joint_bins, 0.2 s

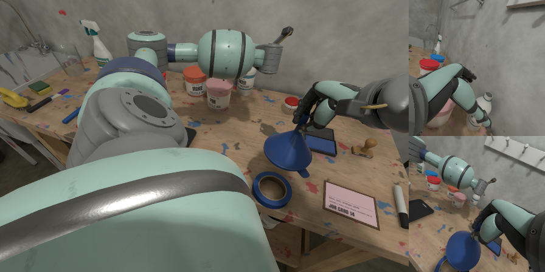R joints 94 1 -85 104 -115 53 -127, 380 258 270, -7 26 -96, 46 86 20, 8, tips 15 35 124, 21 57 125, 4 60 125, -12 53 122. L joints 53 79 -59 107 12 -99 160, 522 643 243, 68 51 -52, 51 -85 -15, 96, tips 15 12 123, 21 -106 124, 4 -106 125, -13 -107 122. Torso joints 475. Camera 81 74 541, 26 63 -73, 92 -40 -1

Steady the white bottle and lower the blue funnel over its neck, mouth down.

136 138 133 119 140 133 120 0 128 128 128 128 128 128 128 128 128 128 128 128 132 114 119 110 126 120 151 255 128 128 128 128 128 128 128 128 128 128 128 128 129
